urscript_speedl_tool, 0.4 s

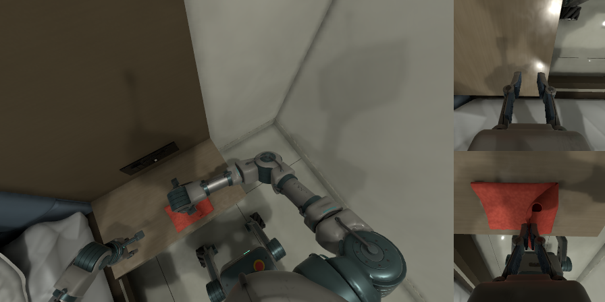R -148 814 59, 1 100 -1, 82 0 58, 3. L -376 804 -103, 0 100 -1, 51 -1 -86, 30. Base. Camera 1284, 0 93 36, 100 -1 0

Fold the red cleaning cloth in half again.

speedl(in_tool([0.010, -0.132, 0.071, 0.00, 0.00, 0.00]), a=5) # right
rq_move(255) # right
speedl(in_tool([0.000, 0.000, 0.000, 0.00, 0.00, 0.00]), a=5) # left
rq_move(174) # left
set_base([0.000, 0.000, 0.000])
